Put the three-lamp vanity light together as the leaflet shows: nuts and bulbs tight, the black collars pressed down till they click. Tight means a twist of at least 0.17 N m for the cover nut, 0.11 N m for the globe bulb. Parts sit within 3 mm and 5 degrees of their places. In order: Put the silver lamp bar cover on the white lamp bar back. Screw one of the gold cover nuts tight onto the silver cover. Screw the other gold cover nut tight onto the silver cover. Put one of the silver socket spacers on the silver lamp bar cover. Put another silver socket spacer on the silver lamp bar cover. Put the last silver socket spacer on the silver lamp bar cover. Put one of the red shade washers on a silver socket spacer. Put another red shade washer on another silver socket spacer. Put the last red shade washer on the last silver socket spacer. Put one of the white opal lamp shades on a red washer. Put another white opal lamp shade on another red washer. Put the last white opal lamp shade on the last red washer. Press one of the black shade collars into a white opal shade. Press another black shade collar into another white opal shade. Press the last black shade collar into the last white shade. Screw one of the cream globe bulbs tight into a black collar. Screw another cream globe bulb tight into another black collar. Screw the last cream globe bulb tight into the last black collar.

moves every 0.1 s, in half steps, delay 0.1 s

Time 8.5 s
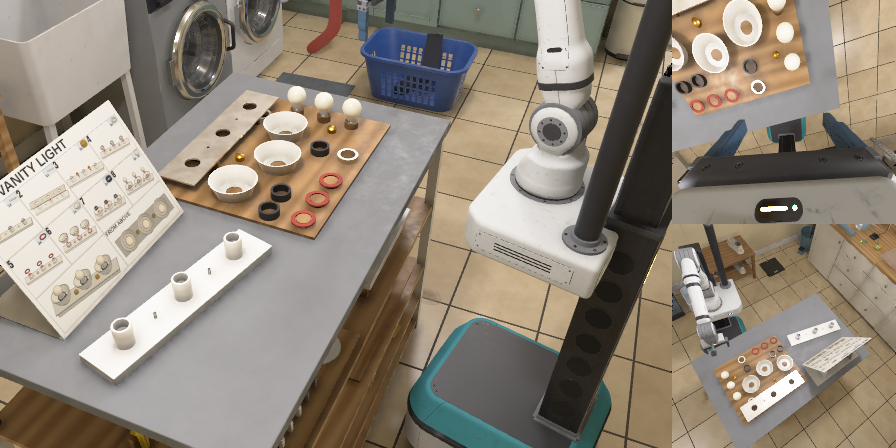C540 R528675636499600500556501583110e600594581

hold
B500500502
B500500506
B499500513
B499500523
B499500532
R499500497 B499501541
B499501550
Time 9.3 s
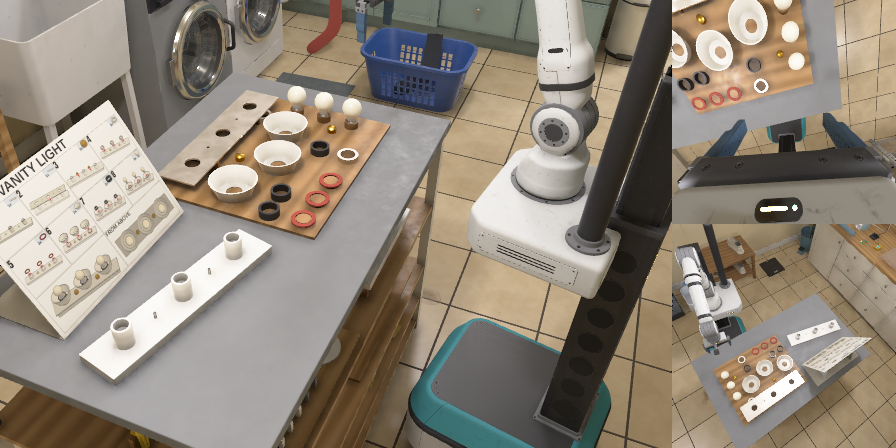C540 R525675631499600500552501585110e599594580

B499501559
B498502566
R498500499 B498502574
B498503583
B499504591
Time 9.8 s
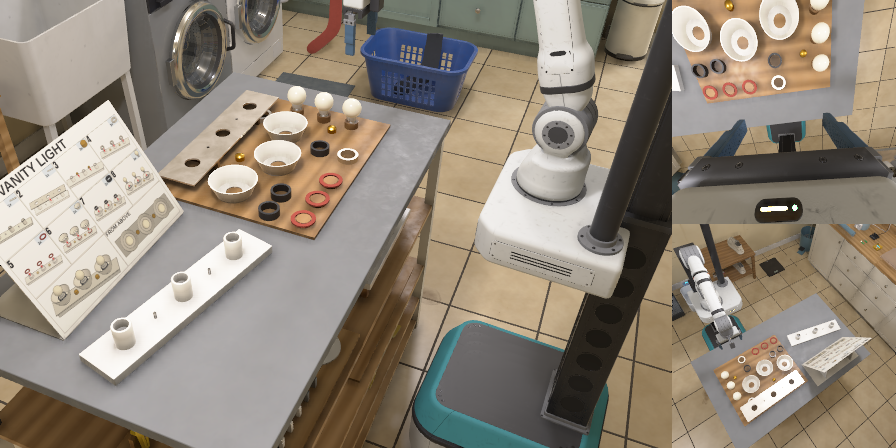C540 R515675611499600500537501593110e597594574

R499500497 B499505598
B499506604
B498507607
B497508611
B497510615
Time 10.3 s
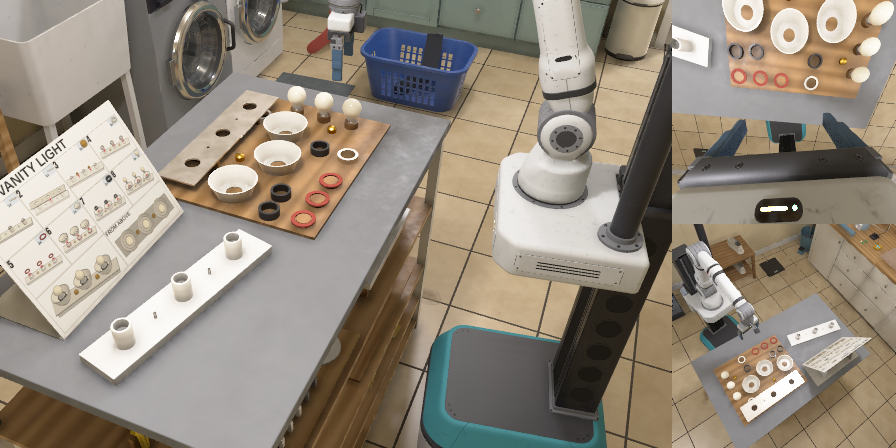C540 R506675582500600500515500599110e595594564

R501498498500498500500 B497512619
B497513623
B497514629
R504498502 B500517627
B500519625
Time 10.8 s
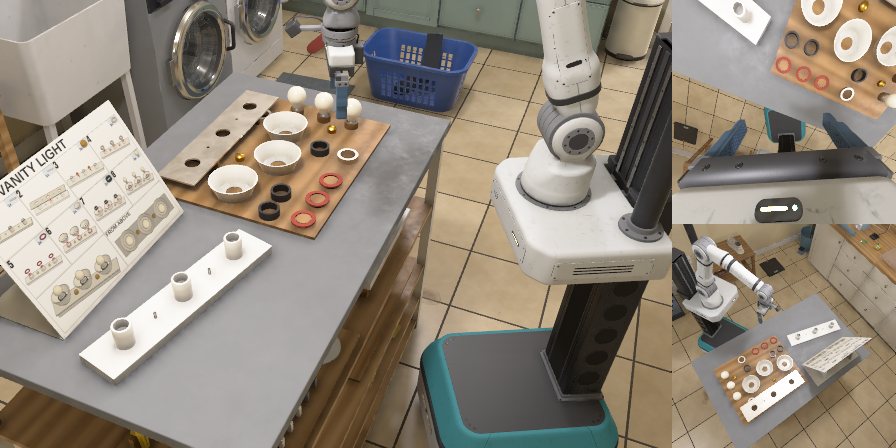C540 R507675539500600499481501598110e596594551

B500518627
B502520628
B509527606
B506521592
R498500510 B501516583
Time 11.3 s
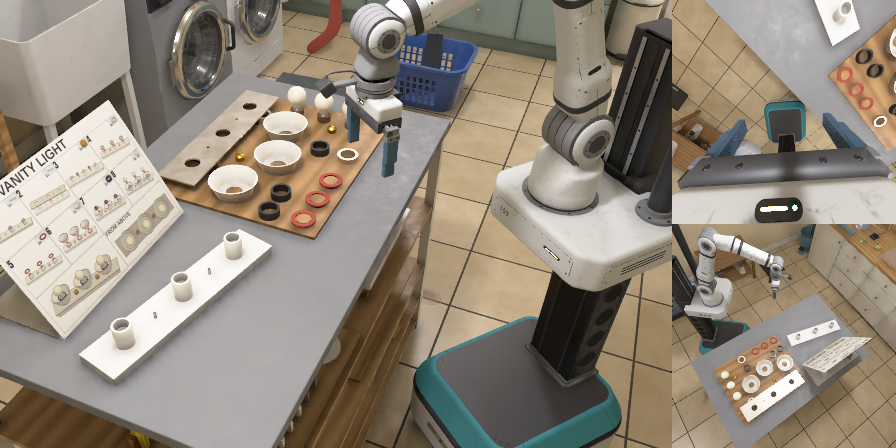C540 R523676488501600501445500583110e601594535

B501521582
B500525578
B496522587
B496524593
B497529581
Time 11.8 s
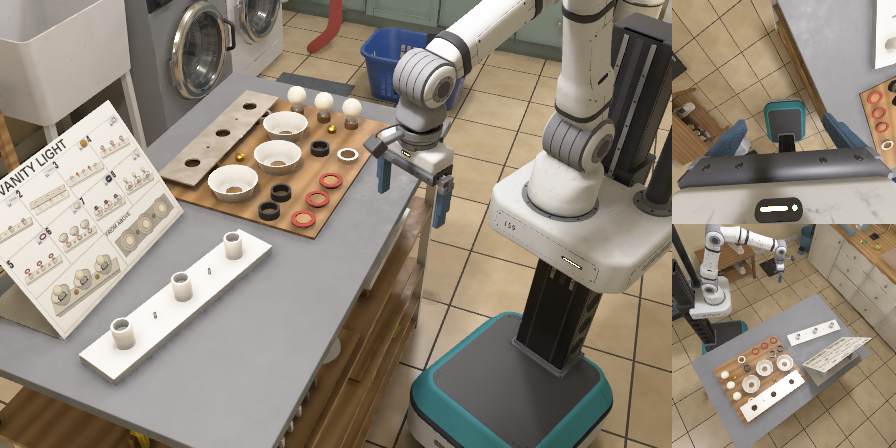C540 R540675467500600499427501568110e606594527

B496528577
B496527578
B499531569
R502504490 B499533549
B495530543
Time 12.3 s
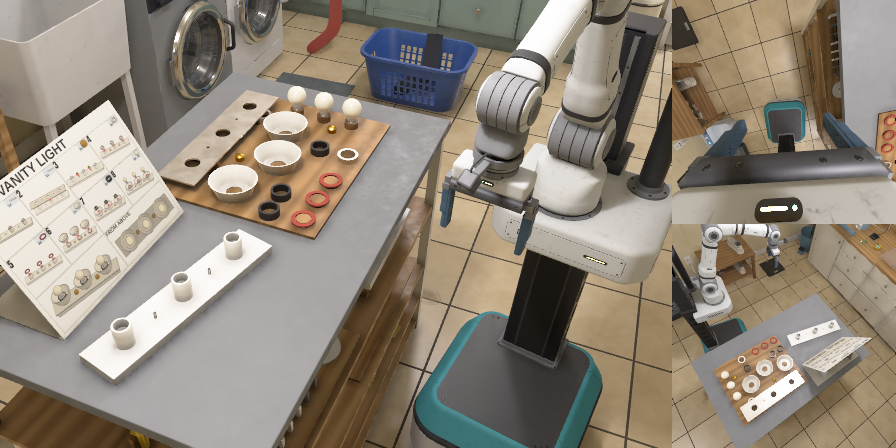C540 R565676443500600500413500549110e613594520

R494492517498502499500 B496531544
B496534534
B495534531
B495534528
B495535521
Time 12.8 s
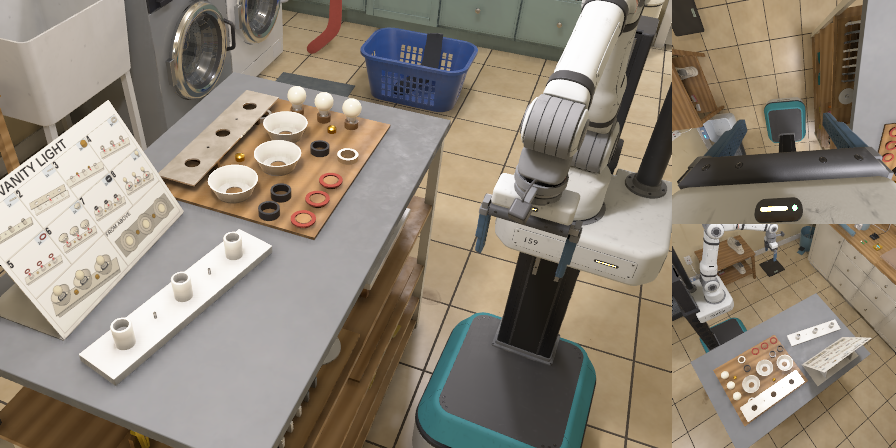C540 R574675439501600500409501541110e616594518

R502502496
B501536513
B509536511
R501500498 B519536500
B527534488
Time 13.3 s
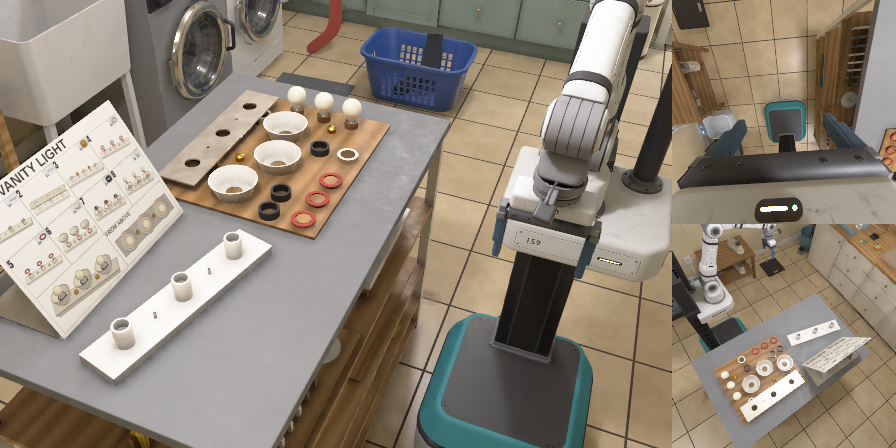C540 R581675432500600500407500536110e617594514

B534533483
B539533483
B544532482
R498500499 B548532482
B550531482
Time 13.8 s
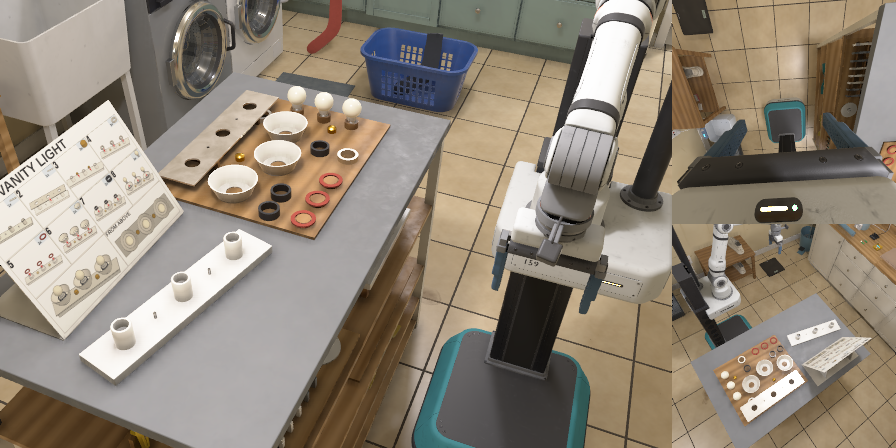C540 R574675415500600500407501536110e610594494

B551530482
B551530482
B549529481
B544529481
B539528481
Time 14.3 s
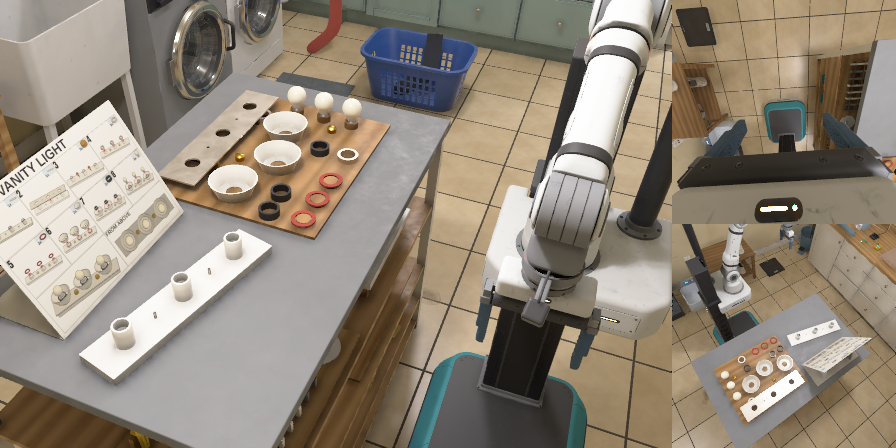C540 R565675391501600500406501535110e601594472

B533528481
B526527481
B518527481
hold
B503527478
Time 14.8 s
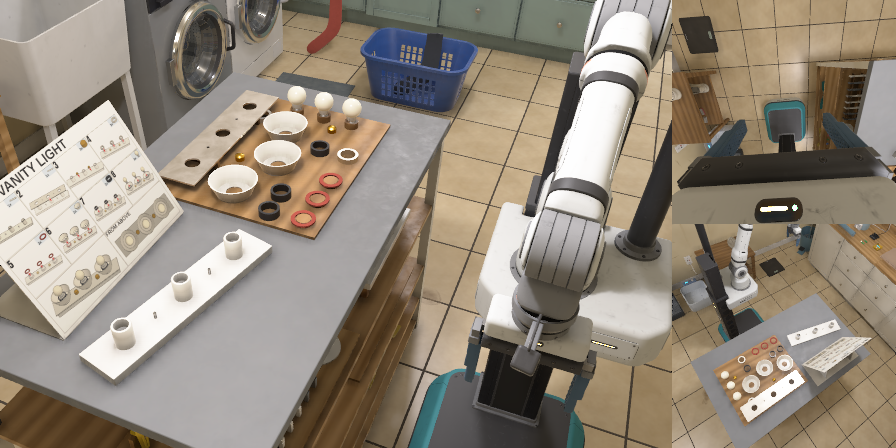C540 R561675379501600500406501535110e596594461

B501527478
B501526476
B500526469
B500526461
B500525455
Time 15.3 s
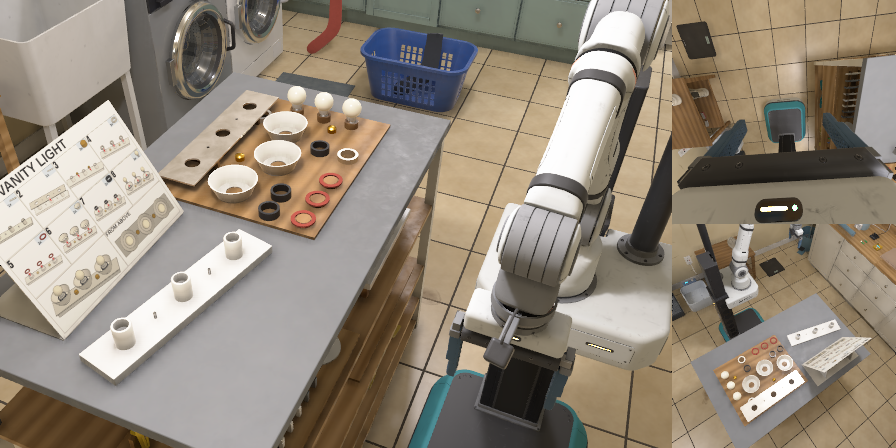C540 R553675383501600500409501542110e594594462

R497500501 B500525447
B501524435
B501523427
B501523417
R498502499 B499522407
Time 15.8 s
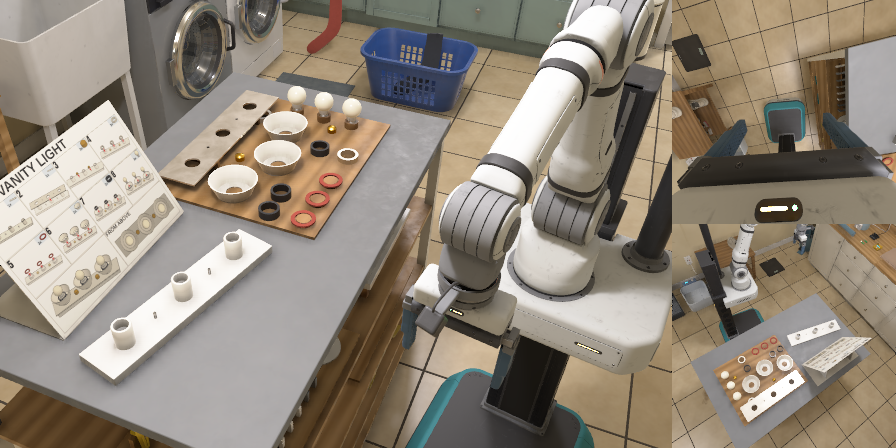C540 R537675392500600500416501554110e589594466

B499521403
B499519399
R497500501500502500500 B500517392
B499517382
B498516377
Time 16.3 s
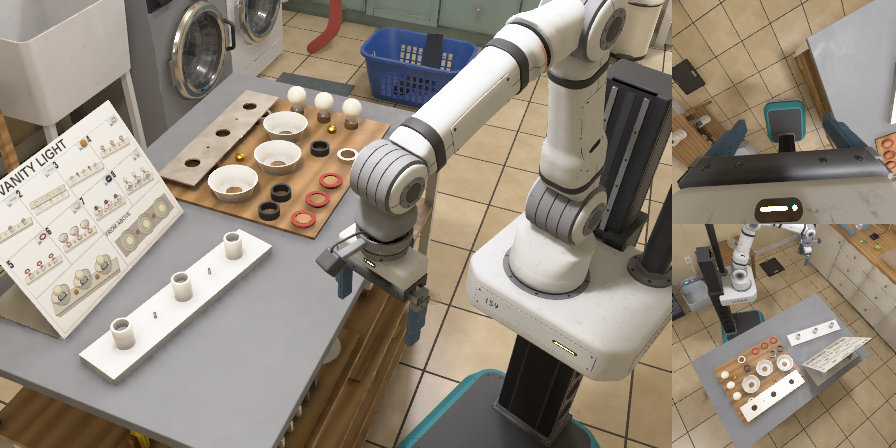C540 R511675417501600500434501575110e582594473

B498513376
R496500503 B498510375
B498509372
B499506372
B501503372
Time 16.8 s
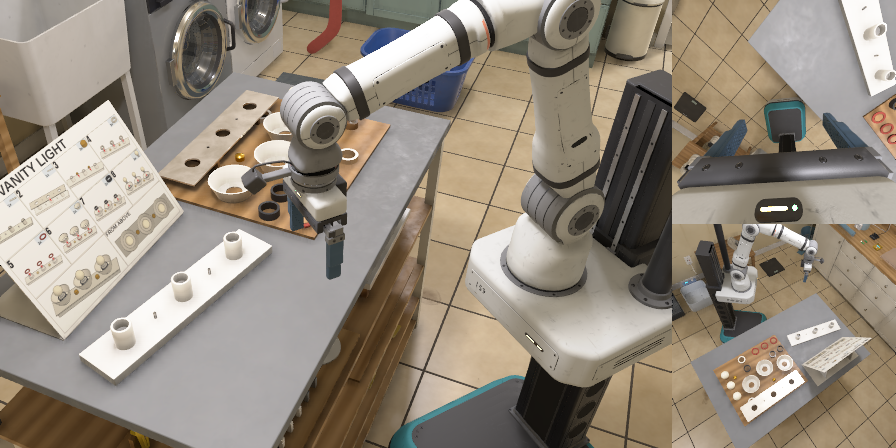C540 R494675449500600499458501591110e577594483

B502502371
B501503370
B502499375
B504495382
B502497383
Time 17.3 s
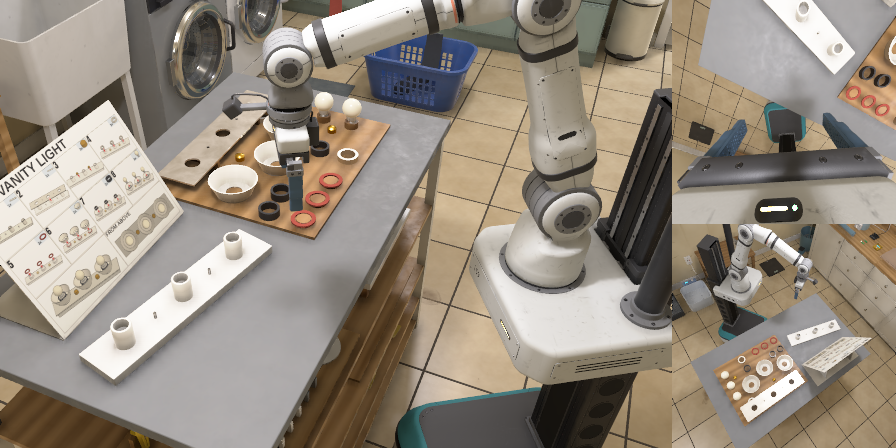C540 R483675493500600499491501600110e573594496

B499497385
B503491401
B503488410
R493506506 B501491413
B501488420
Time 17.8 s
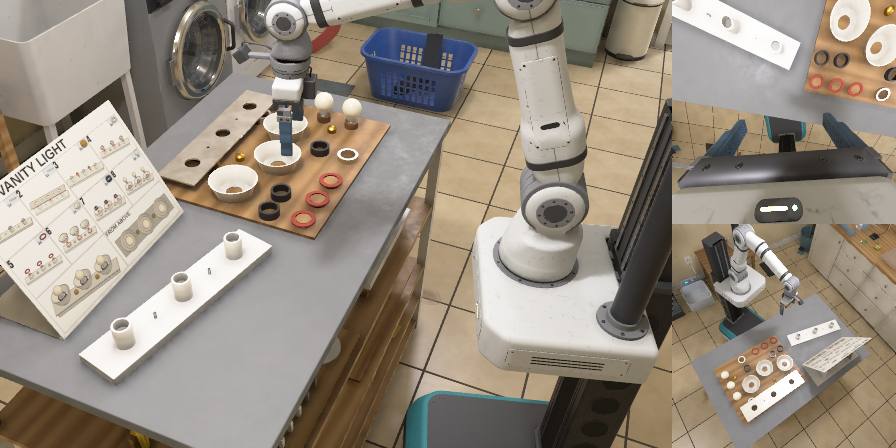C540 R485676526500600499517501599110e573594506

B503484435
B500485442
R500500496 B498485447
B499483458
R499502502500498500500 B499481465
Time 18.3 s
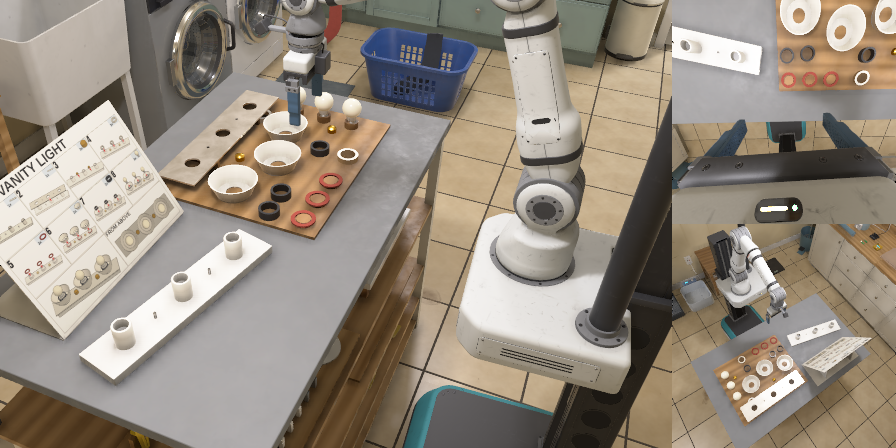C540 R491674546500600500534500594110e573594513

B498481472
B498481480
B500480488
B508480491
R497500501 B520480496
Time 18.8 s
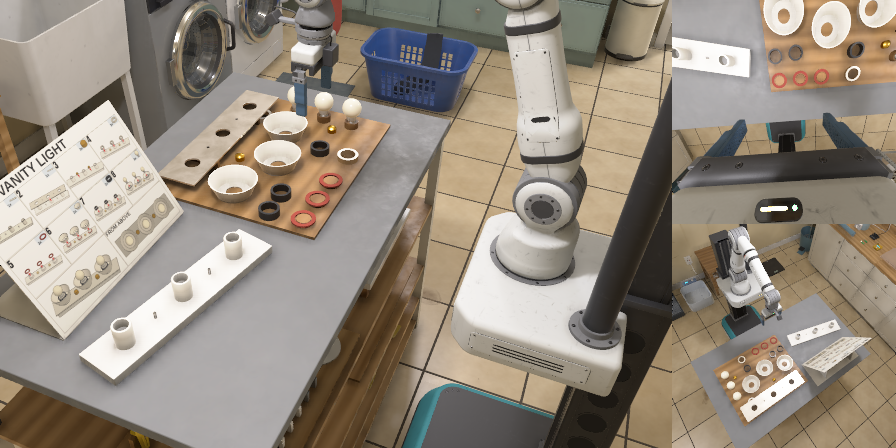C540 R493675554500600500539501592110e573594516

B532481507
B538483516
R497502496 B539483518
B537484518
B531484519
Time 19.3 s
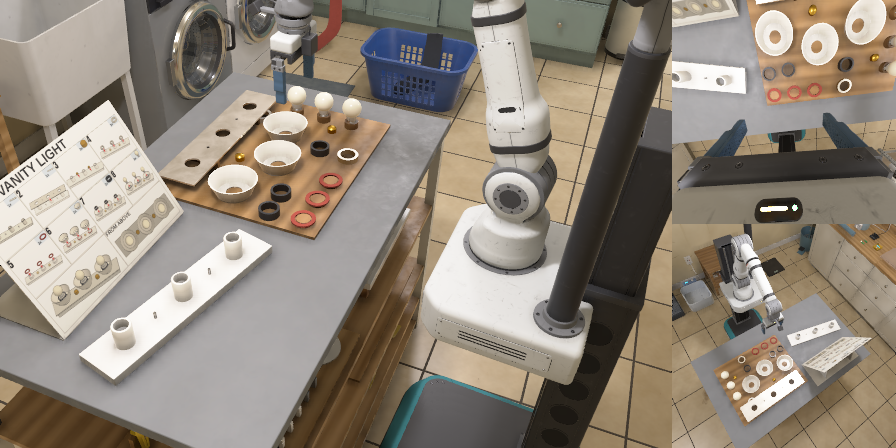C540 R480675565500600499542501591110e558594524

B521484519
hold
hold
hold
hold
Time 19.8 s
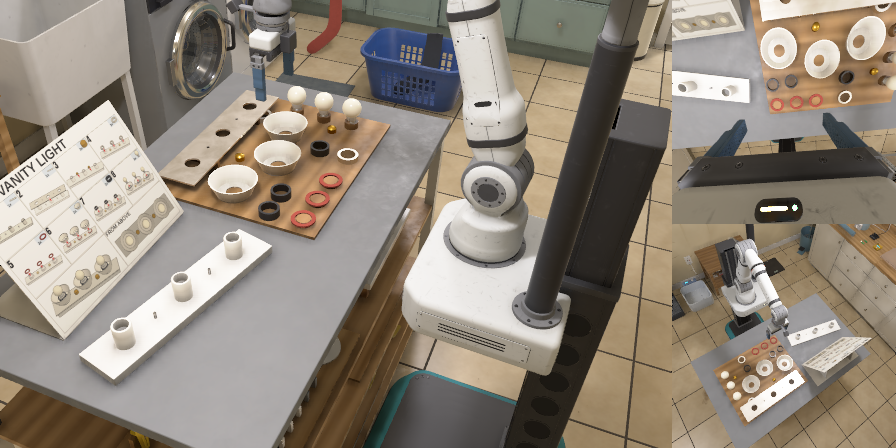C540 R473675566500600500540501592110e553594526

hold
hold
hold
hold
hold
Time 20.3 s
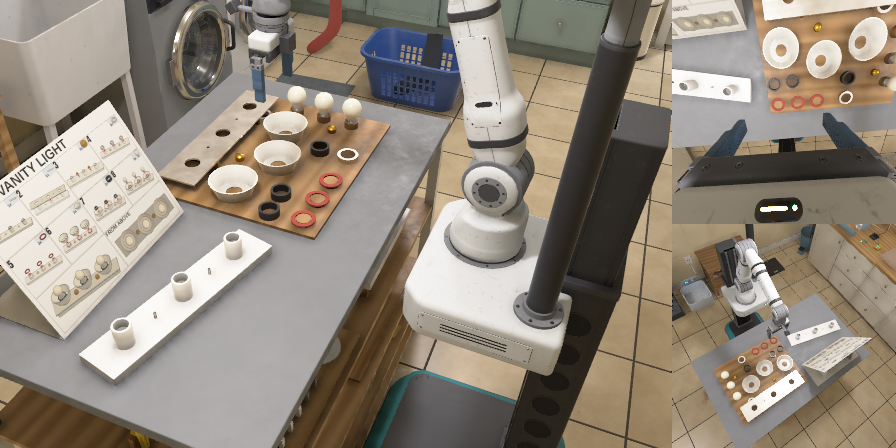C540 R472675565500600500539501592110e553594526

R495506511500494500500 B500500500
R488512521500488500500
R478524538500480500500
R468532549500472500500
R465538561501466498500
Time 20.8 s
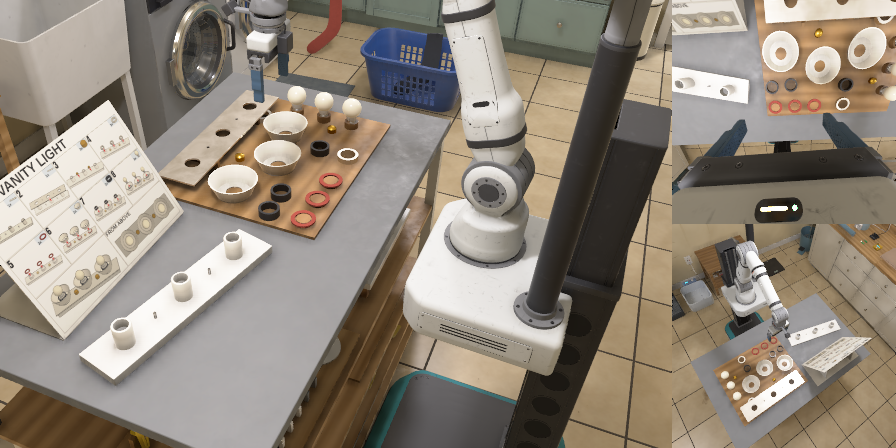C540 R468679572500600499527501596110e547597530

R462540568503464499500
R459542569502462501500
R459544569502462501500
R459544569502462501500
R459544569502462501500
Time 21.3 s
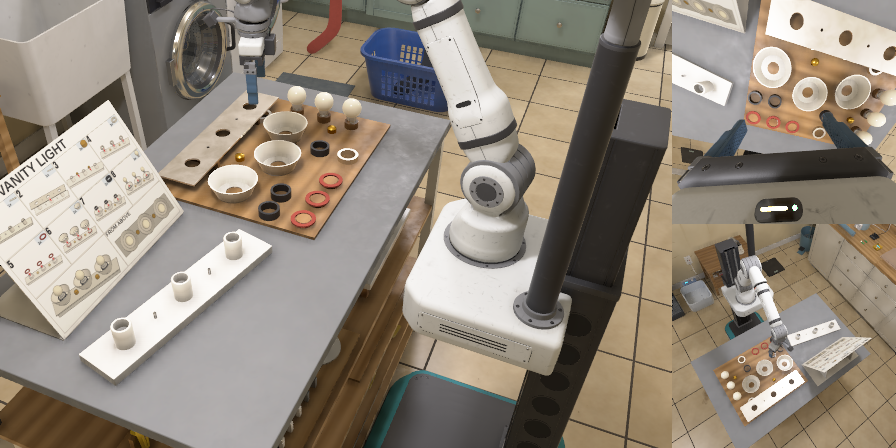C540 R458690590500600500494500600110e533606542

R460542567502460501500
R460544567502460501500
R460544567502462501500
R460546567502462501500
R461544566502462501500
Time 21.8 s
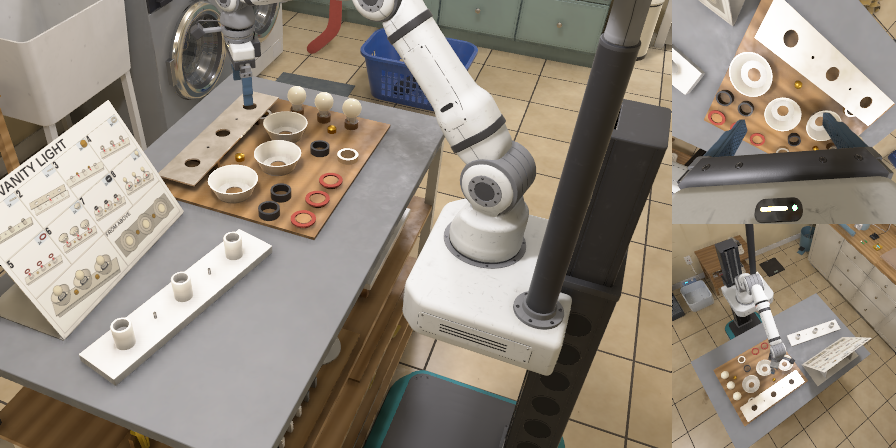C540 R448700605500600501463499593110e521621554

R463544565502462501500
R462546562501462503500
R462548562501462503500
R464548563502462501500
R466550559502462501500
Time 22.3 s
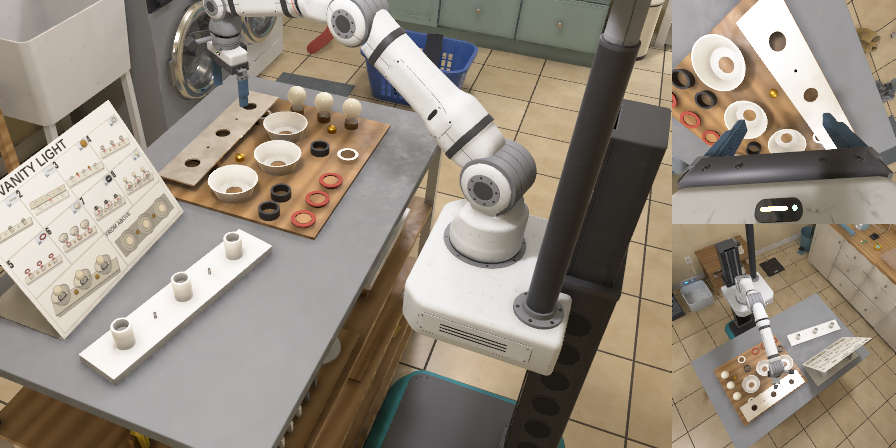C540 R438712622498600501434498575110e511642566

R467552553501462503500
R472552546501464503500
R480550533502470501500
R489552519502474501500
R494558508501476503500
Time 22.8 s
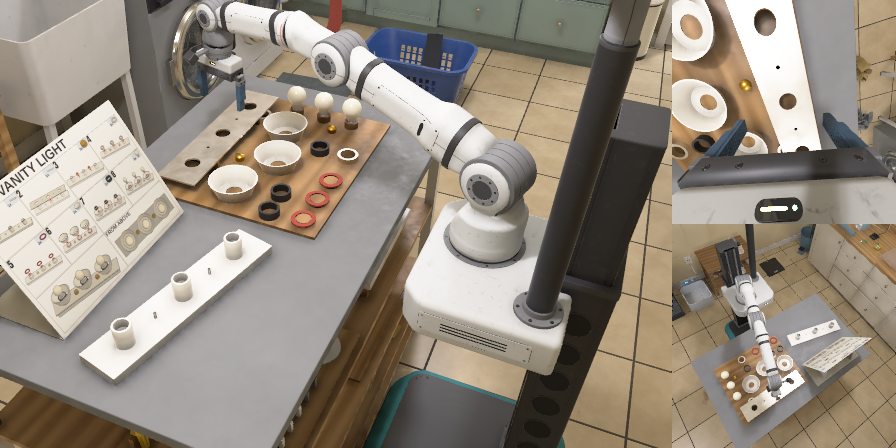C540 R431725633497600502414497551110e505666574

R498566504501476503500
R500560500500484500500
R499544497500492500500
R498522499
R500508500
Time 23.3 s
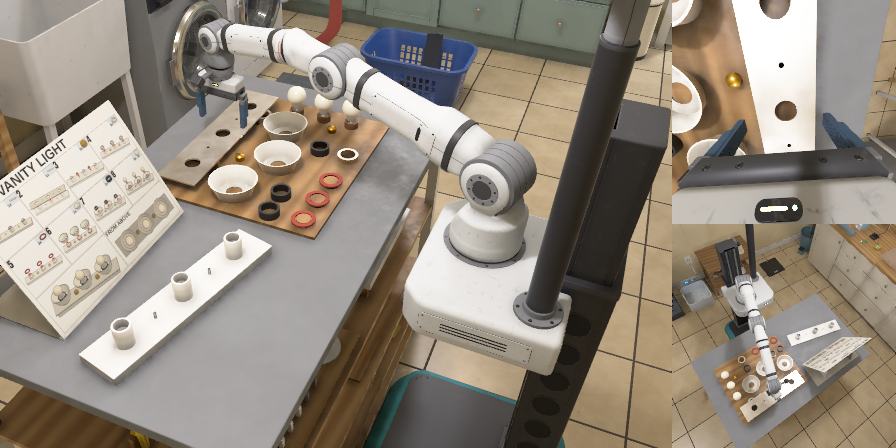C540 R431739634496600501408496538110e505670575

hold
hold
hold
hold
hold
R499512506
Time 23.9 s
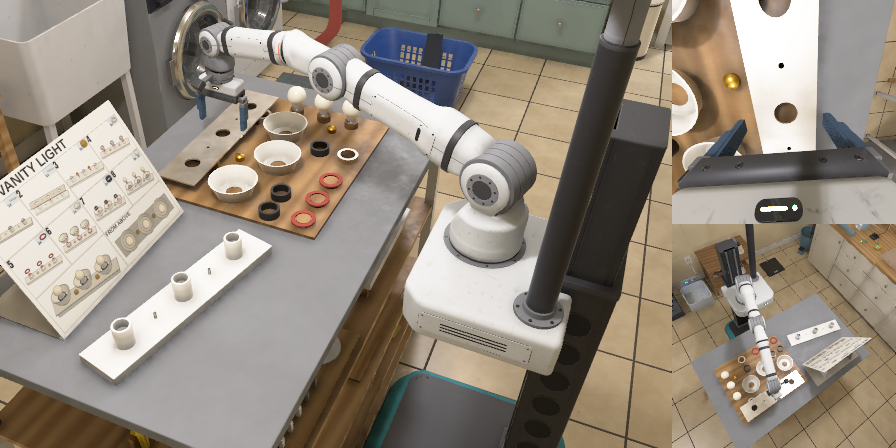C540 R431739634496600501408496538110e505670575

R499524513501500503500
R500532515
R500528513501500503500
R500526509501500503500
R500524504
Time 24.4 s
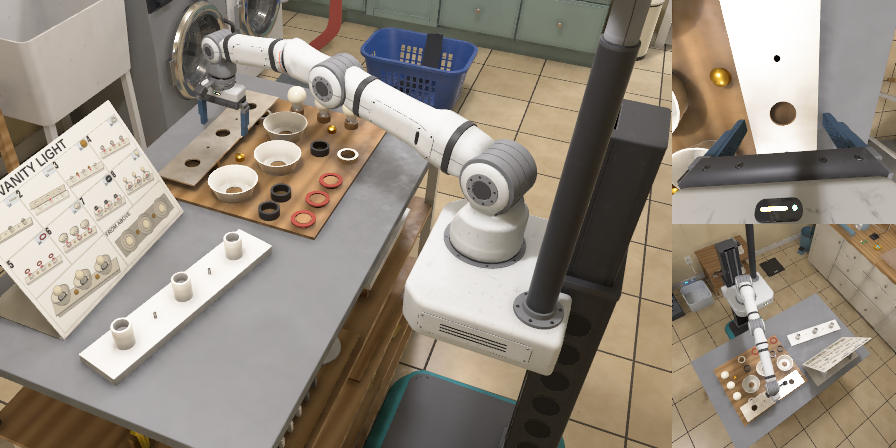C540 R430746637494600502408494538110e505676577

R500522500
R500520500
R500512500
hold
hold
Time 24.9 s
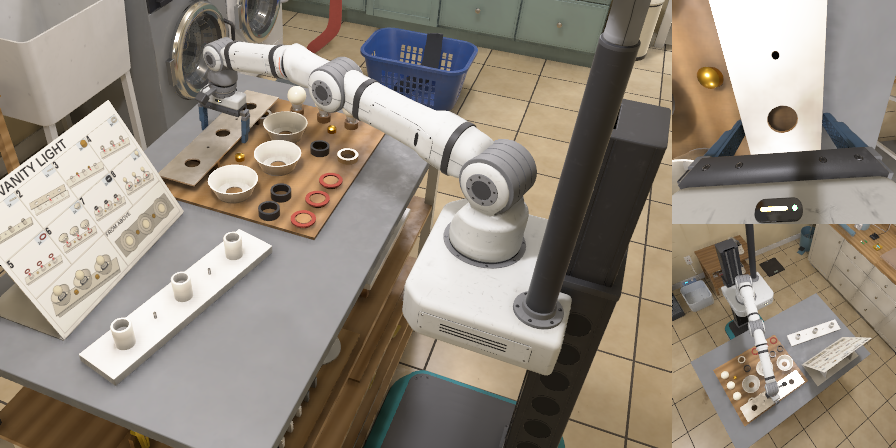C540 R430750637494600502408494539110e504678577

R500498500500500500480
hold
R500500500
hold
hold
hold
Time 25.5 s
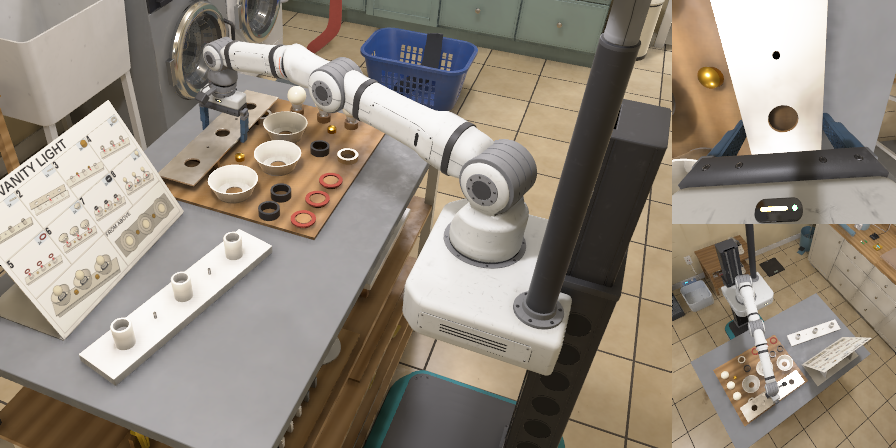C540 R430750637494600502408494538104e504678577

R500484500
R500464500
R500432500
R503408499
R502406501
R503422499
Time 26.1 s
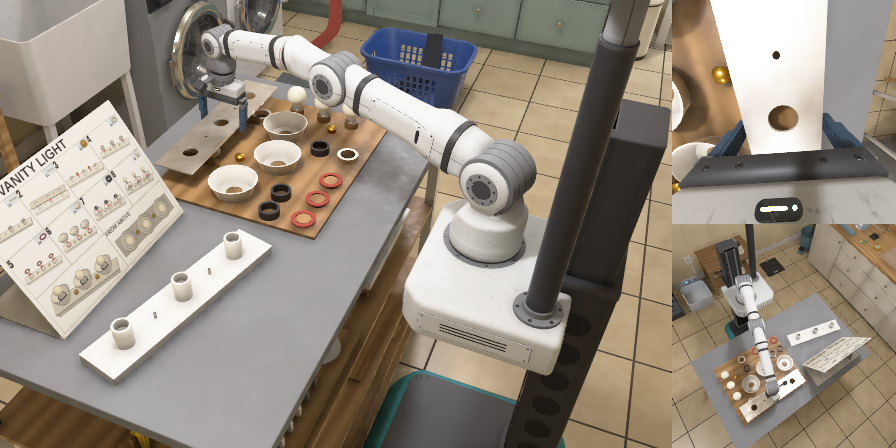C540 R430737637494600502408494538104e505672576

R508446493500502500500
R518462484
R535474472500502500500
R551482462
R559488444500504500500
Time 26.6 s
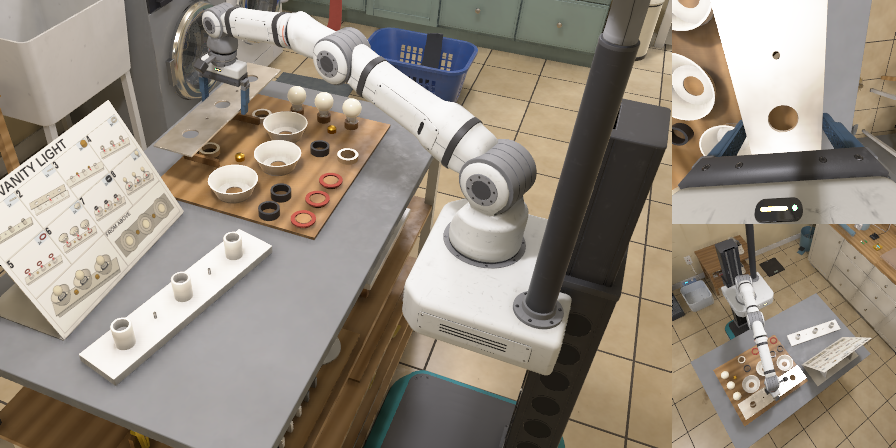C540 R435727633494600503408494540104e510651572

R561490425
R555492406498504499500
R543494394498504499500
R530496388498504499500
R520494386498504499500
